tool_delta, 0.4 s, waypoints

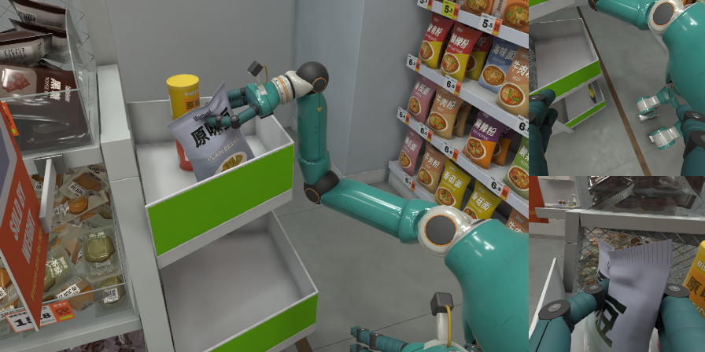R -113 417 818, -91 22 -36, -39 -10 92, 0, tips 0 -9 144, 12 6 145, -12 8 146. L 195 523 356, 5 68 73, 100 2 -8, 126, tips 0 75 145, 12 -74 147, -12 -74 147. Camera 963, 0 57 82, 100 1 0

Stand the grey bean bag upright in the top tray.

R484500482500501501500t500507497i500496498m500493497 L500499500500500500500
